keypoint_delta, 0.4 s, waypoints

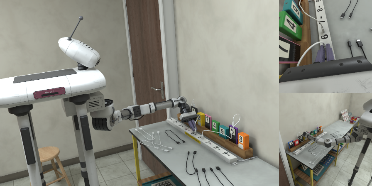R 299 755 1781, 27 67 -69, -93 0 -36, 8. Base. Camera 822, -2 26 97, 100 10 0

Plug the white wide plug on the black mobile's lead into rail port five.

R499510500494500499508501504 B500500500
